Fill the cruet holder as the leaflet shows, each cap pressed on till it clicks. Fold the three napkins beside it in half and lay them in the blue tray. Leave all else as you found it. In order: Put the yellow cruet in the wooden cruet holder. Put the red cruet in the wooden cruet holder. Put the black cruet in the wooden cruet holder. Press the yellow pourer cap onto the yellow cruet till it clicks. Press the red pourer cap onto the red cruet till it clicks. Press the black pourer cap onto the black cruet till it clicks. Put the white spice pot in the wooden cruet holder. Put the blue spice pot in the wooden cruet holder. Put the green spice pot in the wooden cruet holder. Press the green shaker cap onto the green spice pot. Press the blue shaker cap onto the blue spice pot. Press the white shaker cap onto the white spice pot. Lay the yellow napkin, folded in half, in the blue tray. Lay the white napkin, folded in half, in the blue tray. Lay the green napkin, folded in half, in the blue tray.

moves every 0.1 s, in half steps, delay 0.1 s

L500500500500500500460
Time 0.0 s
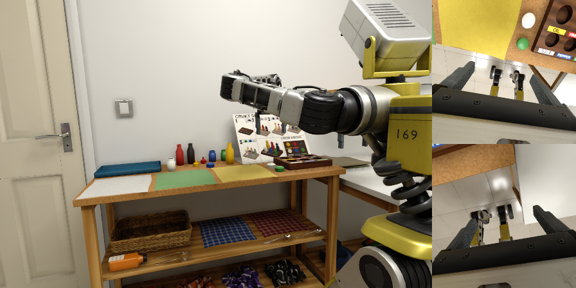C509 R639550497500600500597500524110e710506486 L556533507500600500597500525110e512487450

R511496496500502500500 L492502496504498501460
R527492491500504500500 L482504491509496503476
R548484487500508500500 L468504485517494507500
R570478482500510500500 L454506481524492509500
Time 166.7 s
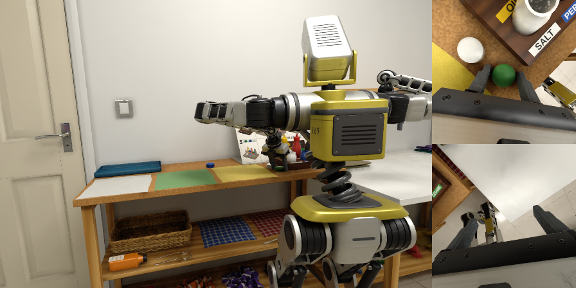C509 R676534505500600500598500479110e718508454 L569578522526593527572500430053e485508503

hold
L500500500500500500460
L500500500500500500460
L500500500500500500460
L500500500500500500490
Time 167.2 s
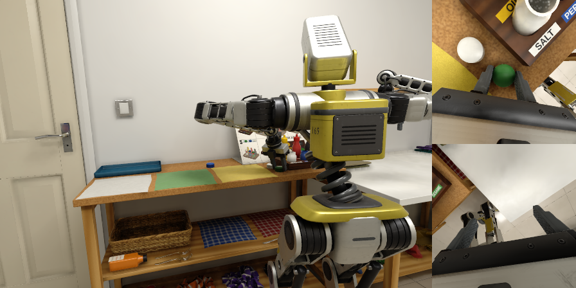C509 R676534505500600500598500479110e718508454 L569578522526593527572500430042e485508503

L500500500500500500490
L500500500500500500490
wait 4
L500480500
L500458500
L498434501
L500420500500498500500e493448490
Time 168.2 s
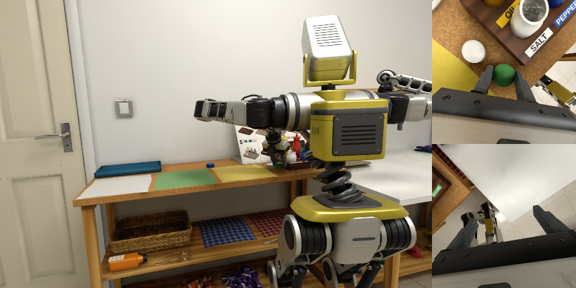C509 R676534505500600500598500479110e718508454 L569569522526593527572500430042e484504502

L509420503500494500500e506448498
L520434510498490501500e526456510
L533458517496480501500
L540474521496472501500
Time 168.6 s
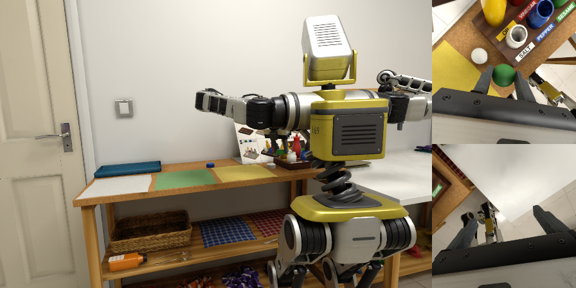C509 R676534505500600500598500479110e718507454 L572556523524593528576500435042e486496503

L545484523497468503500
L548486525499468503500
L550486524498468501500
L550484524496468501500
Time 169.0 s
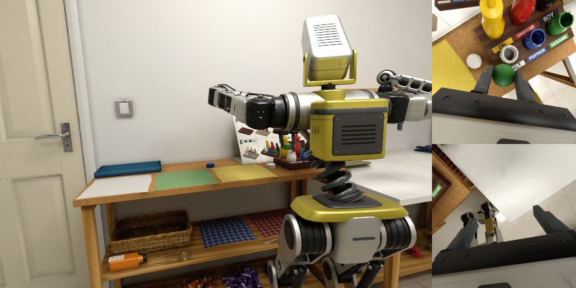C509 R676534505500600500598500479110e718507454 L583552529515594530590500457042e503490512

L550484524496468501500
L550486524496468501500
L547490523496468501500
L547492523498468501500
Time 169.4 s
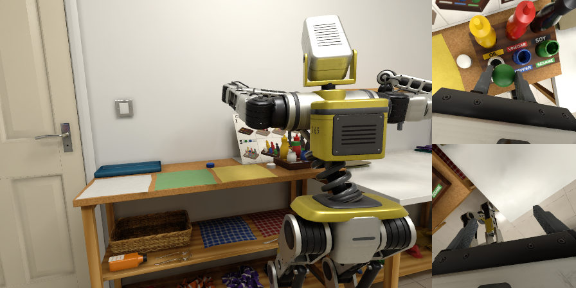C509 R676534505500600500598500479110e718507454 L593549534506595530598500480042e518488516

L556494524496470501500
L565496527494470500500
L570500528493468498500
L570504528493468498500
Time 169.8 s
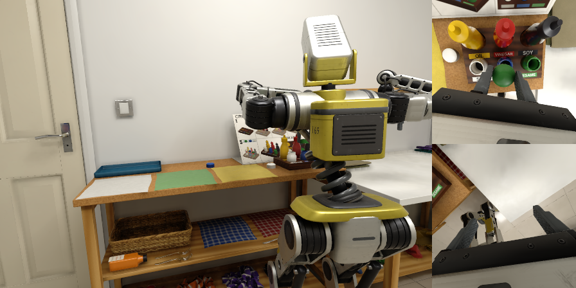C509 R676534505500600500598500479110e718507454 L606548540499597526600500503042e535489518

L569506526494470500500
L563510526494472500500
L547524521496480499500
L528538514497490499500
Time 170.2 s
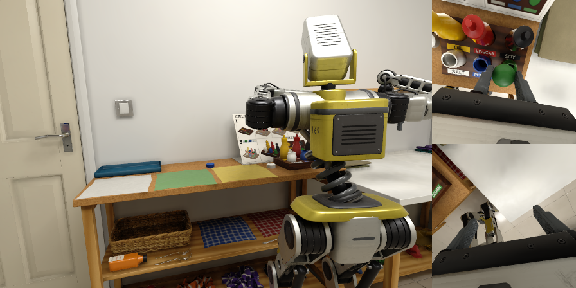C509 R676534505500600500598500479110e718507454 L619551545495598520597501523042e553493516

L513538508
L506530504
hold
L501504502
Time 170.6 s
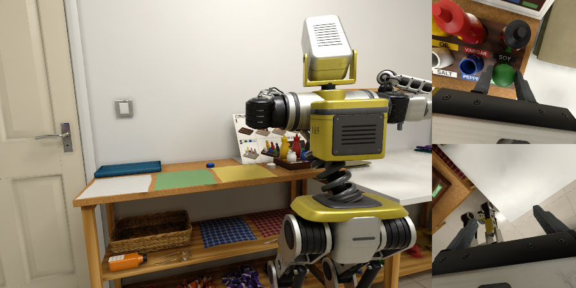C509 R676534505500600500598500479110e718507454 L621557546495598520597500524042e555496516

hold
hold
hold
L500504500500498500500
L500506500
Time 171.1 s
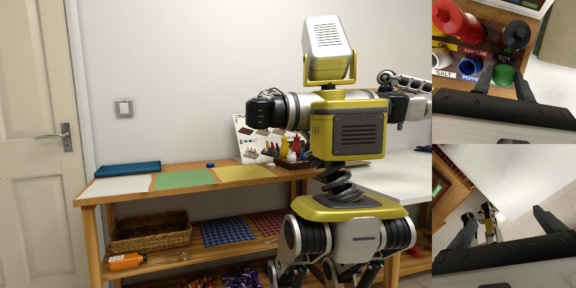C509 R676534505500600500598500479110e718507454 L621558546495598520597500524042e555497516

hold
L499502498
L499502496
L501502496
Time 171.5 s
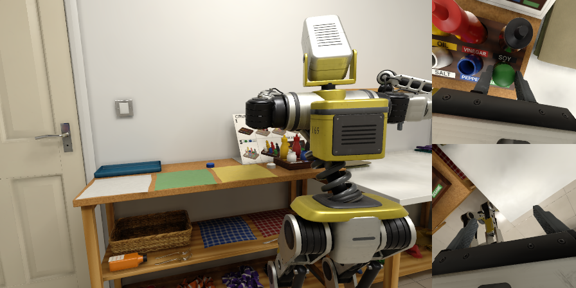C509 R676534505500600500598500479110e718507454 L621559546495598520597500525042e555497516

L503500495
L503500495503500501500
L501500496507500502500
L499502498511500503500
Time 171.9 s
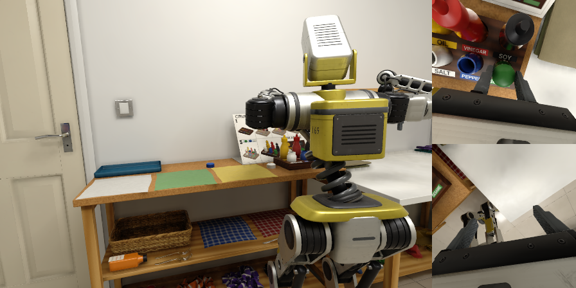C509 R676534505500600500598500479110e718507454 L622559545494597522597500525042e555497516

L500502500511500503500
L500502500511500503500
L500502500513500502500
L500504500511500503500
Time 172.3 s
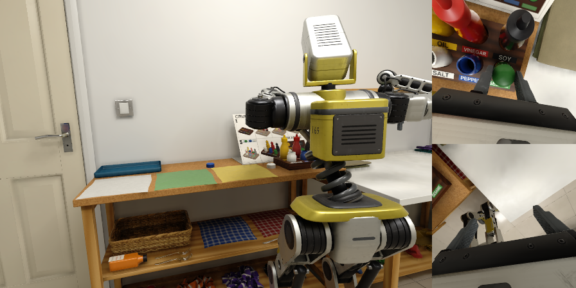C509 R676534505500600500598500479110e718507454 L622559545492595531597500525042e556495515

L500504500509500503500
L500504500507500502500
L500504500
L501506502
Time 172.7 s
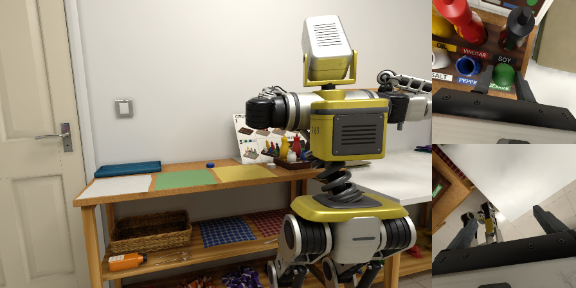C509 R676534505500600500598500479110e718507454 L622560545491593536597500525042e557495515

L500508500
L500508500
hold
L500508500
hold
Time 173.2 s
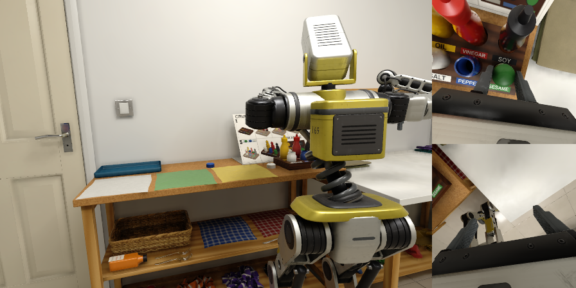C509 R676534505500600500598500479110e718507454 L622561545491593537597500525042e557495515

hold
L500510500
L500512500
L499516498
L499518498
L499522498
L499522498
L499526498
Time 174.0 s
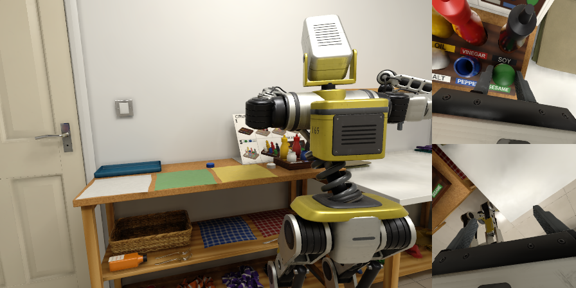C509 R676534505500600500598500479110e718507454 L622561545491592537597499525042e557495515

L499528498
L499528498
hold
hold
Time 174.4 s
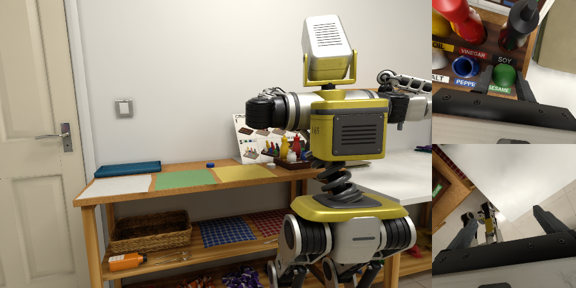C509 R676534505500600500598500479110e718507454 L622562545491592537597500525042e557496515

L499512498
L499506498
L499502498
L499496498
